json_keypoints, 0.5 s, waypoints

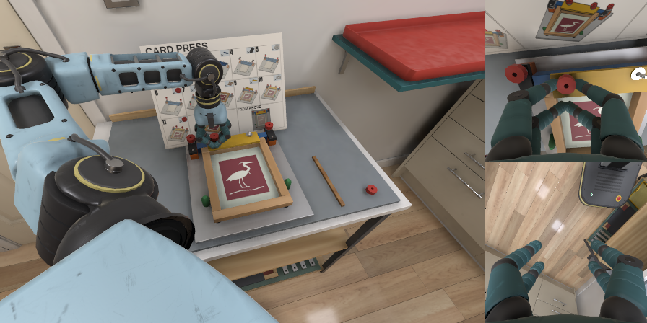R 336 -324 153, 0 0 -100, -13 99 0, 70, tips 19 -43 131, 19 43 131, -19 43 131, -19 -43 131. L 361 446 83, 0 0 -100, 81 -58 0, 19, tips 19 17 130, 19 -17 131, -19 -6 127, -19 5 126. Base. Head 46 50. Camera 105 57 533, 44 47 -77, 72 -69 0
{"right": {"points": [336.3, -324.0, 272.7, 341.5, -368.3, 152.5, 330.0, -278.9, 152.9], "thumb": [18.6, -43.0, 131.3], "index": [18.6, 43.3, 131.0], "middle": [-18.6, 43.3, 131.0], "ring": [-18.6, -43.3, 131.0]}, "left": {"points": [360.7, 446.3, 202.5, 376.7, 434.9, 82.6, 345.4, 457.4, 82.5], "thumb": [18.9, 17.4, 130.2], "index": [18.6, -17.4, 130.7], "middle": [-18.6, -5.7, 126.5], "ring": [-18.6, 4.6, 126.4]}, "base": [0.0, 0.0, 0.000], "head": [0.811, 0.872]}

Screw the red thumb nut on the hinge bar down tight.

{"right": {"points": [336.8, -324.3, 272.7, 340.9, -368.7, 152.6, 330.6, -279.3, 152.8], "thumb": [18.6, -43.2, 131.3], "index": [18.6, 42.9, 130.7], "middle": [-18.6, 42.9, 130.7], "ring": [-18.6, -42.8, 130.7]}, "left": {"points": [353.8, 467.9, 202.8, 350.0, 456.7, 82.8, 358.7, 479.2, 82.8], "thumb": [18.7, -4.7, 120.3], "index": [18.6, 15.5, 112.3], "middle": [-18.6, 14.3, 114.0], "ring": [-18.6, -15.3, 113.8]}}
